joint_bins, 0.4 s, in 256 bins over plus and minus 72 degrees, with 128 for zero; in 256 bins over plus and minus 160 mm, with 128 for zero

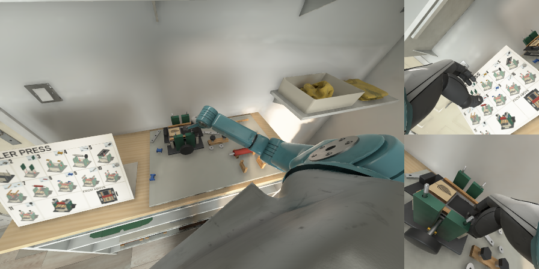R joints 25 36 -25 100 17 -75 53, 520 -310 979, 5 9 -99, 92 -40 1, 7, tips 15 34 124, 25 55 126, 7 56 125. L joints -1 65 9 131 60 -45 14, 449 294 1184, 43 -20 -88, -80 37 -47, 40, tips 15 -19 124, 24 -75 125, 6 -74 125. Torso joints 447. Base. Head -36 47. Camera 94 -47 1503, 55 -40 -73, -59 -81 0

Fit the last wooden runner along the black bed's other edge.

128 128 128 129 128 128 128 30 126 117 131 129 136 130 128 132 129 128 128 128 128 128 128 128 106 128 128 128 128 128 128 128 128 128 128 128 128 128 128 128
